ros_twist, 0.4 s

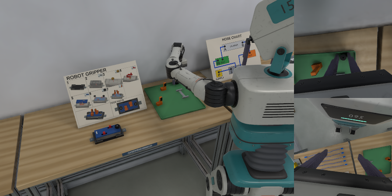R 290 -22 320, 0 0 -100, 0 100 0, 128. L 618 352 20, 0 0 -100, 41 -91 0, 36. Base. Camera -736 478 868, 81 5 -59, 3 -100 -5

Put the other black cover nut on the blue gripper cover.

right_twist: {linear: {x: 0.000, y: 0.000, z: 0.000}, angular: {x: 0.00, y: 0.00, z: 0.00}}
right_gripper: {position: 0.128}
left_twist: {linear: {x: 0.000, y: 0.000, z: 0.000}, angular: {x: 0.00, y: 0.00, z: 0.00}}
left_gripper: {position: 0.016}
cmd_vel: {linear: {x: 0.000, y: 0.000}, angular: {z: 0.000}}
